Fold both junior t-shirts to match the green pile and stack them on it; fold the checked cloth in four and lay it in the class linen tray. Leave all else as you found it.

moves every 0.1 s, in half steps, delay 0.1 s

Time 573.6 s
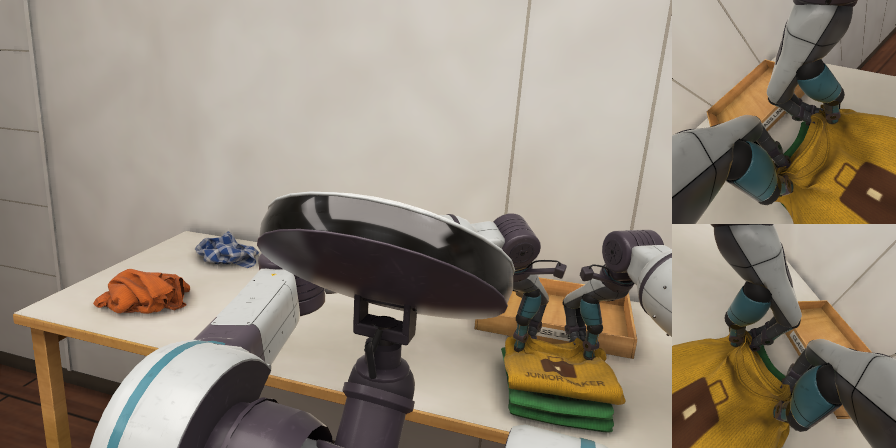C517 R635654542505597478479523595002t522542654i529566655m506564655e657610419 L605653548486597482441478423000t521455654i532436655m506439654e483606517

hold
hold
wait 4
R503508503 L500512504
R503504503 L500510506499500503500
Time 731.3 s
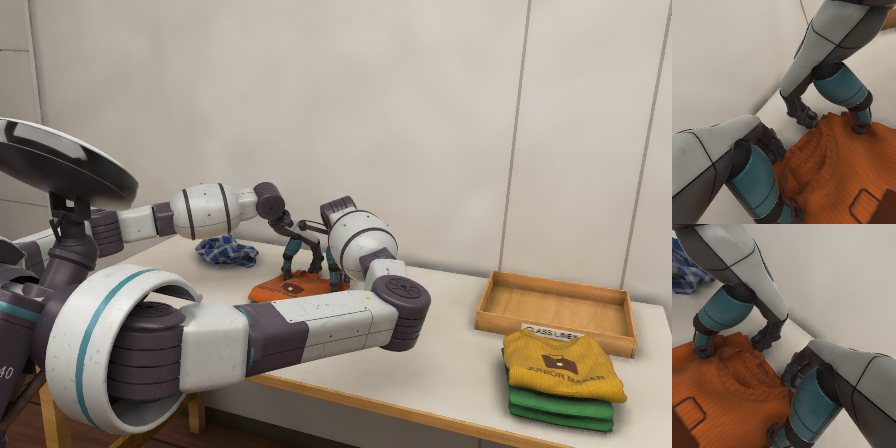C517 R507665652499600493523507597069t521513653i530603654m506603654e532624520 L479665669495600496424493435076t521490653i529393655m506394655e356619613

R495508493494498500500t500505500i500495500m500495500 L495506493495502504500t500495500m500505500
R497508493494498502500t500504500i500495500m500495500 L497508493495502504500t500496500i500504500m500505500
R497508493494498502500t500504500i500495500m500495500 L495508493496502506500t500496500i500504500m500505500
R495510493492498501500t500504500m500495500 L495508493496502506500t501496500m500505500
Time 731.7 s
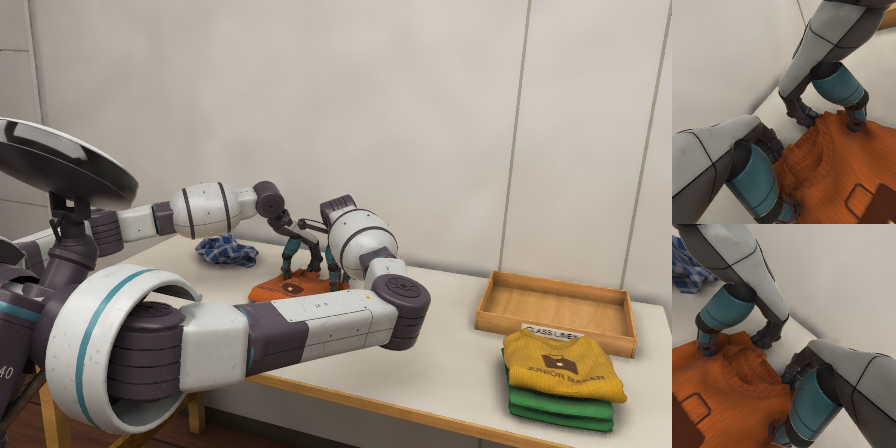C517 R506665651498600491522509597058t521519653i530600654m506596654e532623520 L478664667493600493423490436066t521484653i529395655m506400655e356618613

R495508493492498501500i500495500m500495500 L495508493496502506500i501505500m500505500
R495508493492496501500t500503500i500495500m500495500 L495508493496504506500t500497500m500505500
R495510493492496501500t500503500m500495500 L494510491496504506500t500497500m500505500
R495510493492498501500t500504500i500495500m500495500 L494508491496502506500t500497500i500505500m500505500
